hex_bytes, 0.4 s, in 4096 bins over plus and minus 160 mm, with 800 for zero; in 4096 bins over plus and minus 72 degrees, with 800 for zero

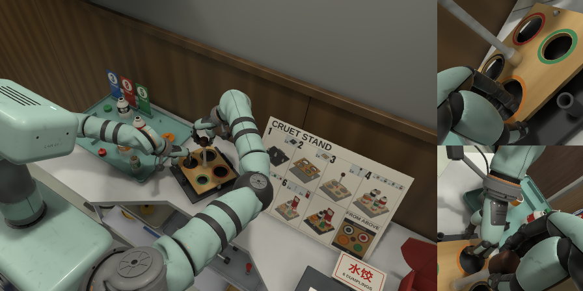R -45 792 741, 0 100 0, -93 0 36, 22, tips 13 22 104, 18 56 105, 3 57 105. L -125 922 744, 0 100 0, -86 0 -51, 9, tips 13 -29 104, 18 -49 105, 3 -50 104. Base. Camera 1765, 0 74 68, 100 0 0

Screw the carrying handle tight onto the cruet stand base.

8088097FF8087FECDAE7380283C7E97FF7E67F47FA7F28018047FF7FF800800800FFF800800800800800800800800800800800800
